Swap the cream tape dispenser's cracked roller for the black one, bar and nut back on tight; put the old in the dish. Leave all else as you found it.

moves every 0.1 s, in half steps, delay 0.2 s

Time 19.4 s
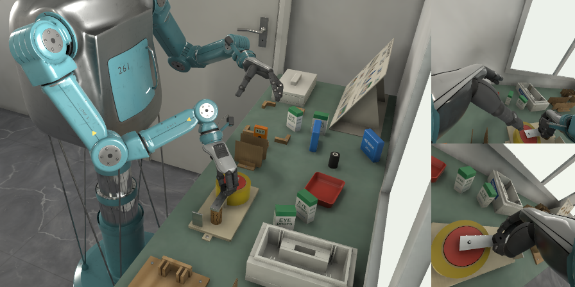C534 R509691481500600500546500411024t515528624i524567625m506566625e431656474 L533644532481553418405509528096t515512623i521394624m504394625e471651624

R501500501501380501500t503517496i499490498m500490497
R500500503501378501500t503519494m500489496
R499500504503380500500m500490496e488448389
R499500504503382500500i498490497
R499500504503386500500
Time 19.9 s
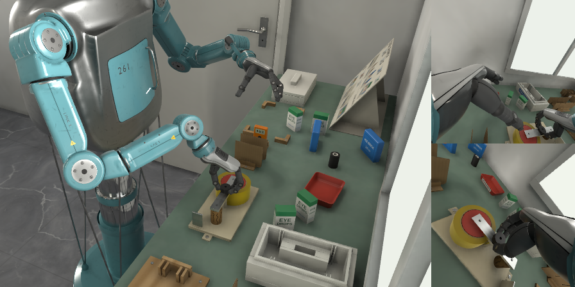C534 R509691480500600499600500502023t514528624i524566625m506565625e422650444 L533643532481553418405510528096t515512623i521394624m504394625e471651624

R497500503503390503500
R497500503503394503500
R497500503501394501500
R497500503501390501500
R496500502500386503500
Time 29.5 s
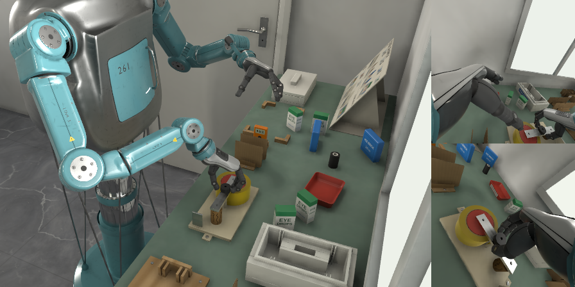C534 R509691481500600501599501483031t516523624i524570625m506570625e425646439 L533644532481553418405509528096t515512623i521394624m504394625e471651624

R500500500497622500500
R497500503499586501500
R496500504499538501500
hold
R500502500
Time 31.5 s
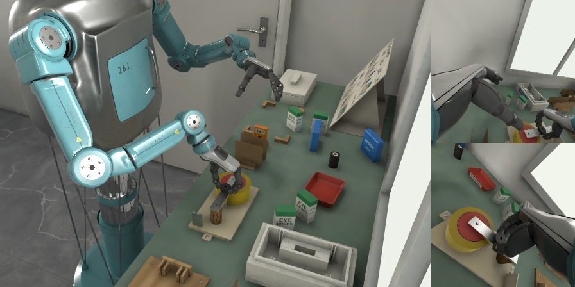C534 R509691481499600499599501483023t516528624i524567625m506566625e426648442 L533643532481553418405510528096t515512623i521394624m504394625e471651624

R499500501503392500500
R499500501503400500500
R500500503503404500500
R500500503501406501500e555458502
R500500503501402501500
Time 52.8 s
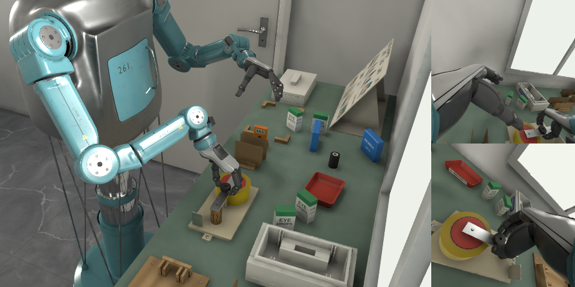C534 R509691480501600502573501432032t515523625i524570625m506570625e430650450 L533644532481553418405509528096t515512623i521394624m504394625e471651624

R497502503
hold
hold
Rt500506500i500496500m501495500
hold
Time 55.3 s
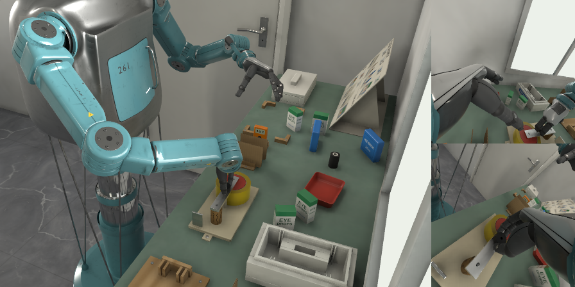C534 R509691480499600499503501600022t514529624i524566625m506566625e447625436 L533644532481553418405509528096t515512623i521394624m504394625e471651624

R497494503499444501500
R497492503499482501500
hold
hold
R499498501
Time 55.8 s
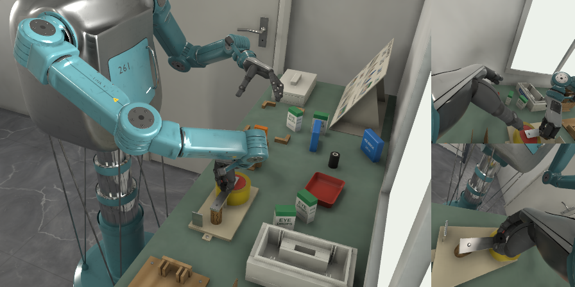C534 R509690480499600500458500591022t515528624i524566625m506566625e457622447 L533644532481553418405509528096t515512623i521394624m504394625e471651624

hold
R497490500 L497502494501502501500t500496501i500504501m500504500
R497470500e498484479 L492510485505508507500t500490501i500510501m500510500
R496458496500510500500 L486518468510516512500t500489501i500512501m500512500
R492464479499530499500 L481530447515524519500t500487500i500512500m500512500
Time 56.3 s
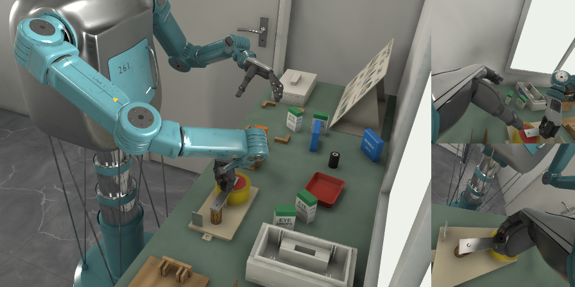C534 R509688481499600499458500591022t515528624i524566625m506566625e457622446 L533644531479554418405508530096t515510624i521397625m504396625e471651624

R489476465499550499500 L474538428524530522500t500488500i500511500m500512500
R485490454501566499500 L466546412533532517500t500488500i500511500m500512500
R481496450501574499500 L462548408544528508500t500494500i500510500m500511500
R479498449501576499500e415498430 L459546408552522493500t500495500i500504500m500505500
R479498449501574499500e417490440 L461542413554516479500t500496500i500503500m500504500
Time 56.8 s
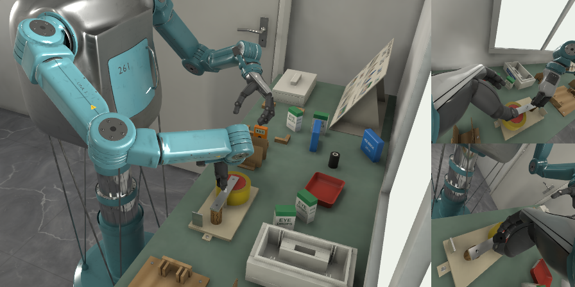C534 R505681472499600499504501600022t516528624i524566625m506566625e442621427 L524656512451567444416482552058t515490624i521418626m504417625e489648608

R479500449501574499500 L462540420552506467500t500501500i500501500m500501500
R478504447500576500500 L463536428546498458500t500491499i500507499m500504499
R478506442500576500500 L462532435540492453500t500499500i500501500m500501500
R476508437501576499500 L465532441536490452500t500492500i500505500m500503500
R473512432501574499500 L469538442531492458500t500502500i500497500m500499500
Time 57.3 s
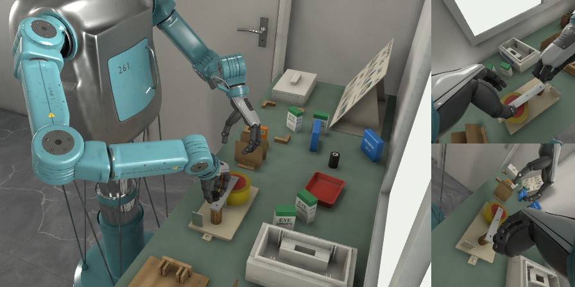C534 R500682459499600499562501578022t516528624i524566625m506566625e424619416 L515667495470593480414482548048t515485624i521423625m504421625e496645586

R473518432501574499500 L474546449523494466500i500498500m500499500
R475528436500570500500 L478554458513496480500
R479544446500560500500 L484554470
R487572464500538500500 L491544478
R492590482500518500500 L495530487
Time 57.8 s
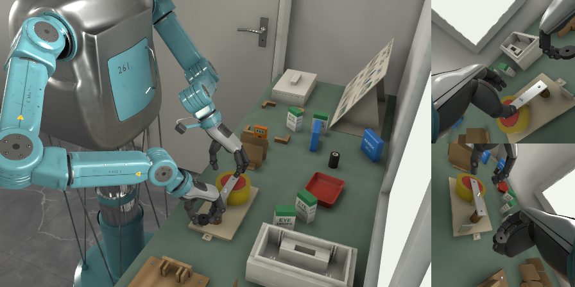C534 R493688440500600500598500519022t516528624i524566625m506566625e404619411 L509680481500600501409500541050t515486624i521421625m504421625e489644564

R497584494500506500500 L497514494
R500566500
R500548500
R500532500
hold
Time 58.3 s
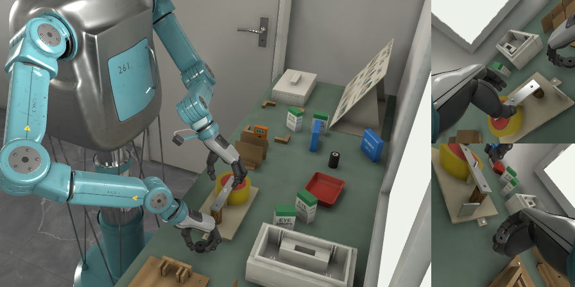C534 R492708438500600500599500511022t516528624i524566625m506566625e405628416 L508684480500600500409500541050t515486624i521421625m504421625e488645563

R500504500
hold
hold
R500500500500502500500t501512497i499494499m500495499 L501516499t500495500i500504500m500504500
Rt500502500i500499500m500499500 L501532499i500505500m500505500
Rt500499500i500501500m500501500 L500540500t500495500i500505500e497506503
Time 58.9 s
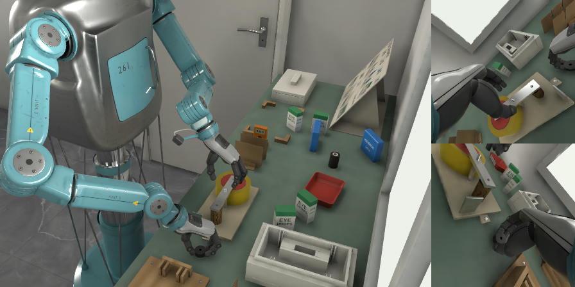C534 R492710438500600500599500510023t516528624i524566625m506566625e406629417 L508685480500600500409499541049t515485624i521422625m504421625e487645563

Rt500499500i500501500m500501500e504494496 L500540500t500496500i500505500m500505500e504500504
Rt500498500i500502500m500502500 L501536501500500497500t500496500i500505500m500505500e509496502
R500498500t500498500i500503500m500502500 L500524500i500505500e507494501
R500492500t500492500i500508500m500508500 L500512500500502500500t500497500i500505500m500505500
R500484500t500487500i500513500m500513500 L500504500t500497500i500505500m500505500
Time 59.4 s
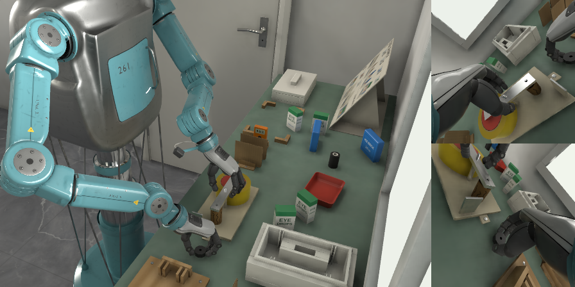C534 R492710438500600500599500510028t515526624i524569625m506568625e406628417 L508694480501600500409501541035t515479624i521429625m504429625e488645563

R500470500t500484500i500515500m500515500 Lt500496500i500505500
R500458500t500489500i500509500 Lt500496500i500501500m500505500
R500448500500512500500 Lt500496500m500499500
R500442500500526500500i500501500 Lt500496500m500499500
R499430501501538499500 Lt500496500
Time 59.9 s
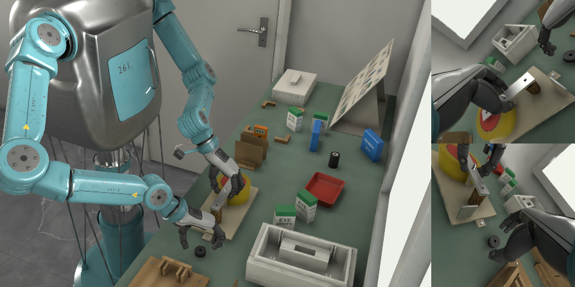C534 R492701438500600500600500507060t515509625i524584625m506585625e404625414 L508695479500600500409500541025t516474624i521433626m504434626e488645563

R497422503506546497500 Lt499496500
R495436509512548492500 L500498500500498500500t500499500i500503500m500501500
R492458515519544485500 L500494500t500495499i500506499m500503499
R487478518525540479500 L500490500t501491497i500509497m500505498
R484490521527536476500 L500484500t501489497
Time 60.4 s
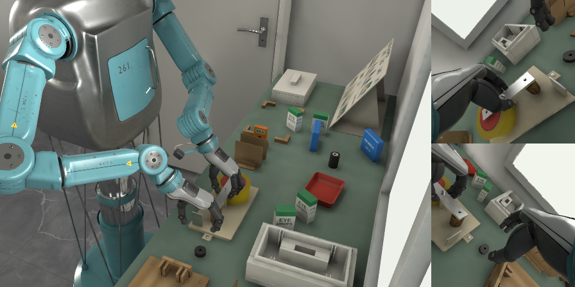C534 R491685439505600506596497471061t515508625i524585625m506585625e400624414 L508695480500600500409500541024t515472625i521433626m504432626e488645563

R484498523529534475500 L500478500t501488497i499509498m500505499
R484500523530534473500e460516515 L500470500
R484498523530534473500e458520519 L500460500t501489497
R484498523530534473500 L502450504
R484500526530534473500 L510442531
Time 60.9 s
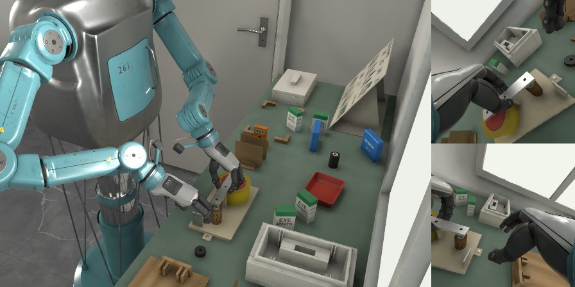C534 R488682446535590526577488437061t515508625i524585625m506585625e387628418 L508688479500600500409500541021t515471624i521434626m504434626e490644563

R484500526529534475500 L521442560
R484500526529536475500 L531450588e539496579
R486502528529536475500 L537460607e538494597
R493510531529534475500 L540464616e532490608
R506520535526530478500 L540464616e523486611
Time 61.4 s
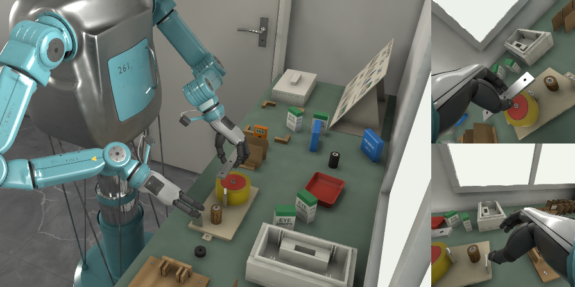C534 R485681453562572531553492415061t515508625i524585625m506585625e378637427 L513675494501600500409501541021t515471624i521435626m504434625e496643573

R524534536516518485500 L540464616e518478611
R538542535505508494500 L540466613e512472611
R537536528501502499500 L537470602e506468600
R526526519 L529474586e500470586
R512514508 L521480563e499474564
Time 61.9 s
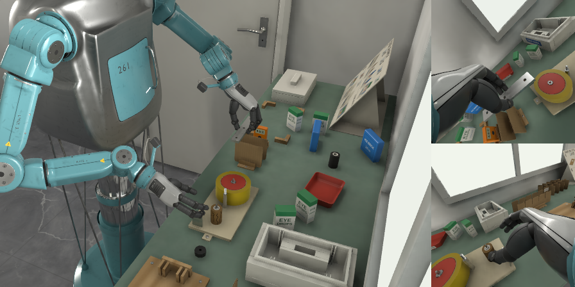C534 R491689462576558529536500407061t515508625i524585625m506585625e378653448 L525665526500600500409501541021t515471624i521435626m504434625e502636608

L515488540
L508494521
R500500500
hold
hold
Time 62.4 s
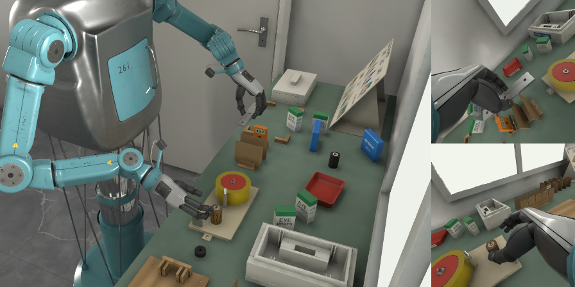C534 R493690463576558529536500407061t515508625i524585625m506585625e379654450 L528662536500600500409500541021t515471624i521435626m504434625e502632618

R510512504t500505500i500494500m500495500
R522526506
R527532509m500495500
R527532512t500504500i500495500m500495500e529514516
R525530512t500504500i500495500m500495500
R522524506t500504500i500495500m500495500
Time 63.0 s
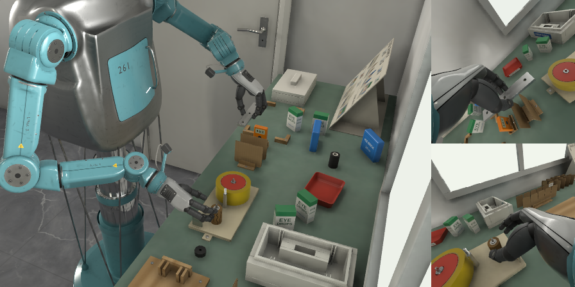C534 R497695464576558529536500407052t515513625i524580625m506580625e383656453 L528662536500600500409500541021t515471624i521435626m504434625e502632618

R513514504t500504500i500495500m500495500
Rt500504500i500495500m500495500
Rt500504500i500495500m500495500
Rt500505500i500495500m500495500
Rt500505500i500495500m500495500
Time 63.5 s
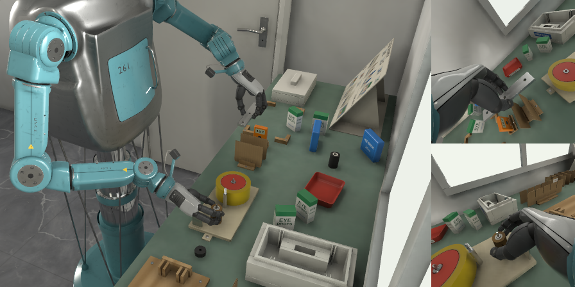C534 R501700466576558529536500407038t515519625i524571625m506572625e388658456 L528662536500600500409500541021t515471624i521435626m504434625e502632618

Rt500505500i500495500m500495500
Rt500505500i499501500m501500500
Rt500505500i499501500
Rt500504499i499496499m500497499
Rt500510497i499491498m499492497
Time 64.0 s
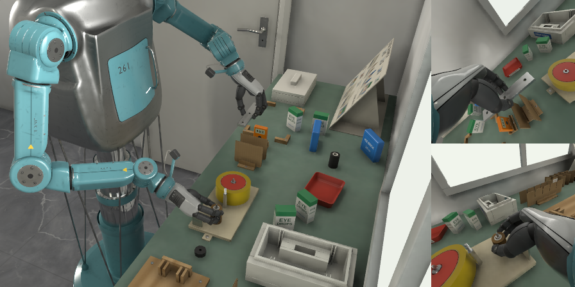C534 R501700466576558529536500407028t516526625i524569626m507569626e388658455 L528662536500600500409500541021t515471624i521435626m504434625e502632618

R500498500t501517495i499487497m499488496
R499494501t501519495
R499486501
R499478501
R499468501
R499458501
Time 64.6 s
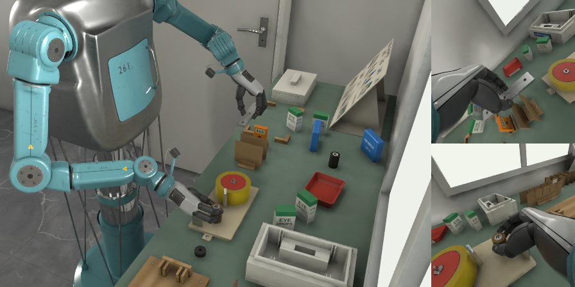C534 R501698466576558529536500407025t515526624i524567625m506567625e388658455 L528662536500600500409500541021t515471624i521435626m504434625e502632618

R499442501e499492477
R500426500e503490473
R504420493e509488470
R510422477500502500500e514486467
R523446445e522482458
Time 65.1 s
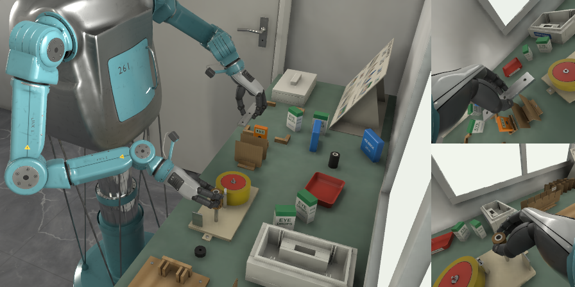C534 R501681465576558529536500407025t515526624i524566625m506567625e388656449 L528662536500600500409500541021t515471624i521435626m504434625e502632618

R536472416500504500500e526476451
R542490398t503519494e526474451
R543498393501506499500e528472455
R543502393
R544500396500504500500
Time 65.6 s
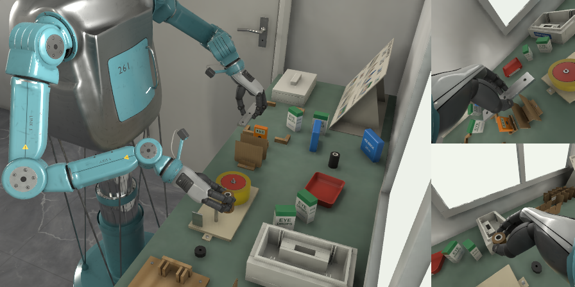C534 R509674447577558527533500406025t515526624i524566625m506567625e393651439 L528662536500600500409500541021t515471624i521435626m504434625e502632618

R537502406499506501500
R531500422
R522500444
R515500463499502499500
R508502483
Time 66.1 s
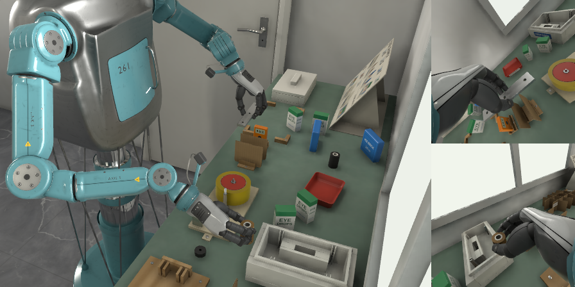C534 R520674421578558524530500404025t516526624i524566625m506566625e402644430 L528662536500600500409500541021t515471624i521435626m504434625e502632618

R503500494
hold
hold
hold
B502506504
B506517510
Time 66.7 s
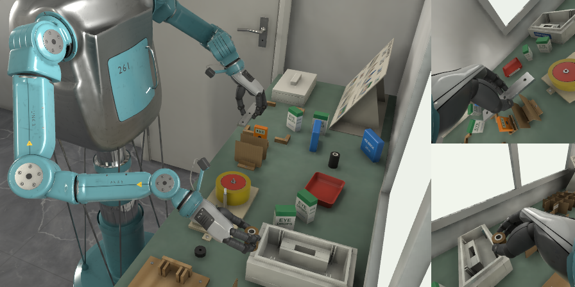C534 R521674418578558523529499404025t516526624i524566625m506566625e403644430 L528662536500600500409500541021t515471624i521435626m504434625e502632618

B511530517
B515540523
B517549528
B519554531
B520557533
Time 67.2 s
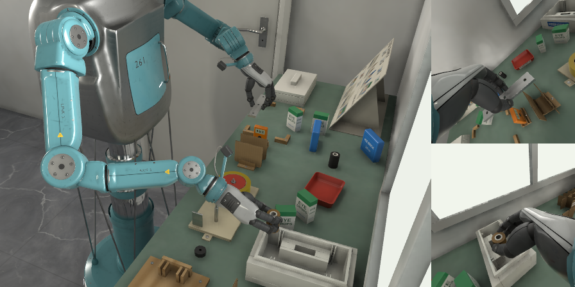C534 R542674440577557529536500407025t516526624i524566625m506566625e423644443 L541662558500600500406500534021t515471624i521435626m504434625e508632637

B520558533
B519556532
B517550529
B514543525
B511534520
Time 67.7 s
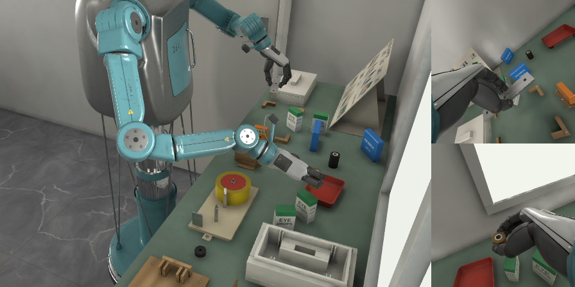C534 R574674482572558538547499412025t516526624i524566625m506566625e457644470 L559662599500600500402500522021t515471624i521435626m504434625e517632673

B508522514
B504510506
hold
hold
hold
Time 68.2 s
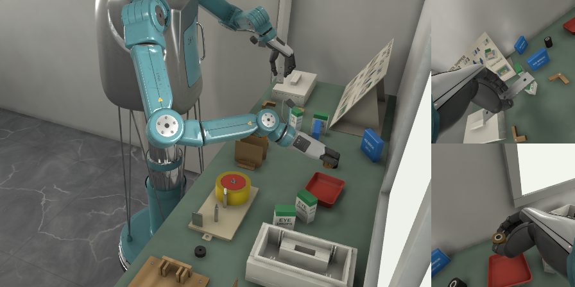C534 R584674498571558541551499414025t516526624i524566625m506566625e467644481 L564662614500600500402500518021t515471624i521435626m504434625e518632686

hold
hold
hold
R503510512
R508524523
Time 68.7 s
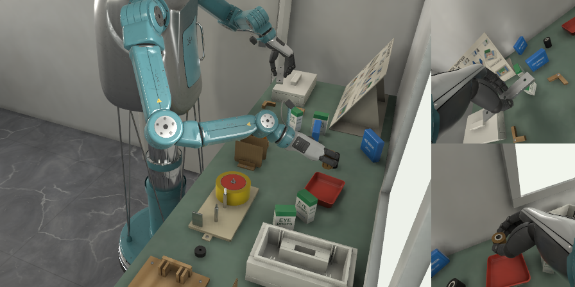C534 R584674497571558541551499414025t516526624i524566625m506566625e467644480 L563662613500600500402500518021t515471624i521435626m504434625e518632686

R507548522
R504568509502500499500
R500580500
R499578498e506522537
R498568501
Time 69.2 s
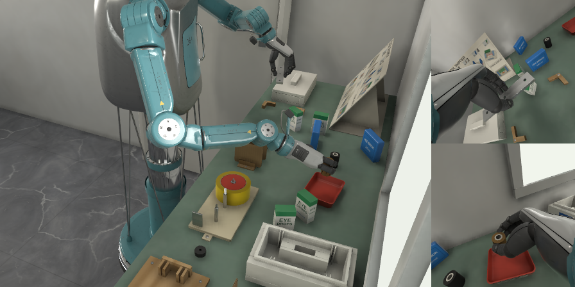C534 R585688501571557542551500414025t516526624i524566625m506566625e468650489 L563662613500600500402500518021t515471624i521435626m504434625e519632686

R498554501
R500540500
R500526500
R500512500
hold
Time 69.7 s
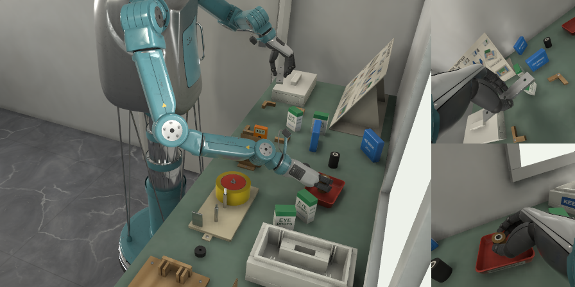C534 R585702501571557542551500414025t516526624i524566625m506566625e470654497 L563662613500600500402500518021t515471624i521435626m504434625e518632686

Rt501519495
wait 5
R499500498
hold
hold
hold
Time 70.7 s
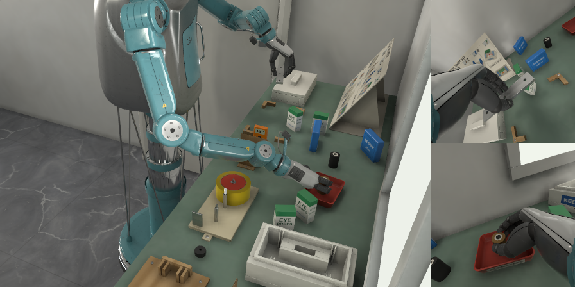C534 R585702501571557542551500414025t516526624i524566625m506566625e470654497 L563662613500600500402500518021t515471624i521435626m504434625e518632686

Rt500510498i499495499m500495499
Rt499500500i500499500m500499500
Rt500499500i500501500m500501500
Rt500499500i500502500m500502500
Rt500499500i500503500m500503500
Rt500498500i500503500m500503500
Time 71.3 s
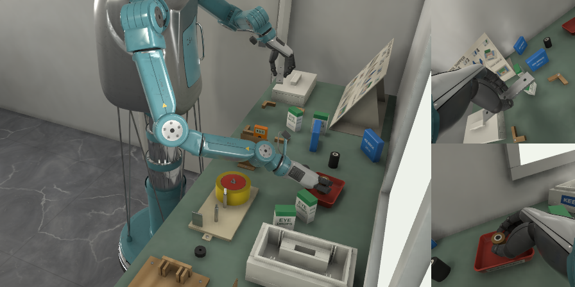C534 R585702501571557542551500414029t516523625i524568626m506568626e470654497 L563662613500600500402500518021t515471624i521435626m504434625e518632686

R500494500t500492500i500508500m500508500
R500486500t500488500i500513500m500513500
R500472500t500488500i500513500m500513500
R500460500
R501446502i499504500
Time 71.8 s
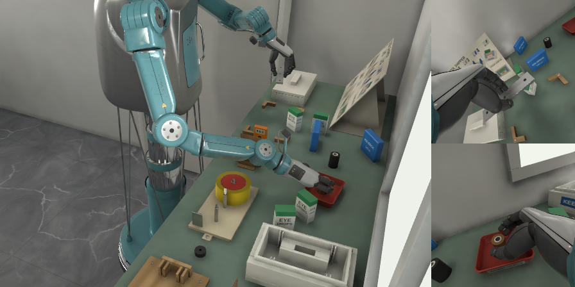C534 R585699500571557541550500414053t516513625i524581626m506581626e469653495 L563662613500600500402500518021t515471624i521435626m504434625e518632686

R502438503e500478461
R509432521500496500500
R517436547500492500500
R527460576500486500500
R536486596501482502500
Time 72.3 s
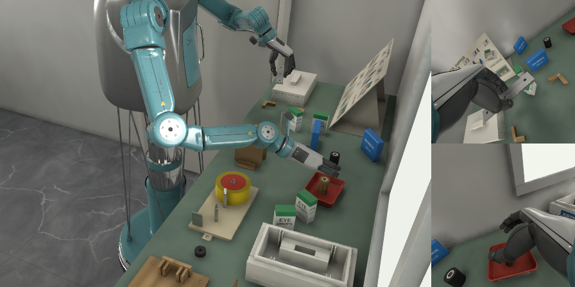C534 R587683505570557543553500415060t516509625i523584626m506584626e470649488 L563662613500600500402500518021t515471624i521435626m504434625e518632686

R539504601501482502500e551504540
R536512596500484500500e547504545
R523536567499488498500e530508545
R511556534e515512540
R502556511500498500500e504512531
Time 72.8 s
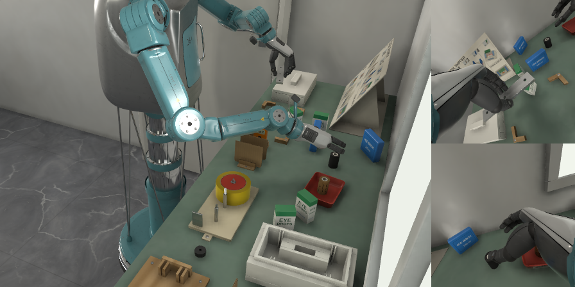C534 R596685529563557553564500423060t516509625i523584626m506584626e481650498 L563662613500600500402500518021t515471624i521435626m504434625e518632686

R499540503
R500522500
hold
hold
hold
